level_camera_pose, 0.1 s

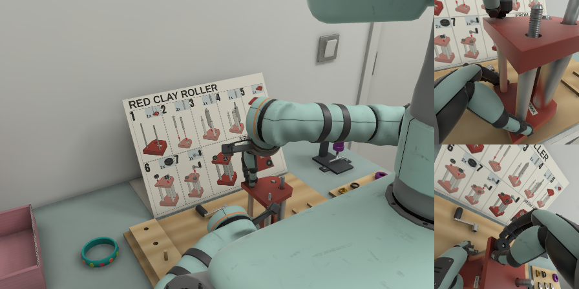R 69 453 686, 0 100 -1, -11 1 99, 22, tips 12 21 105, 18 56 105, 4 56 105. L 88 578 664, 59 73 33, 51 -2 -86, 77, tips 14 7 104, 19 -81 107, 5 -84 107. Base. Camera 614, 0 48 88, 100 0 0
R517613422500600499489501599022t500500500i500500500m500500500 L522645416559573533551498414077t500500500i500500500m500500500 B500500500

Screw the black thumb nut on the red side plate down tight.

R518613421500600499448501586027t500497500i500503500m500502500 L522645416557574534552500414062t492455497i499518502m500516500
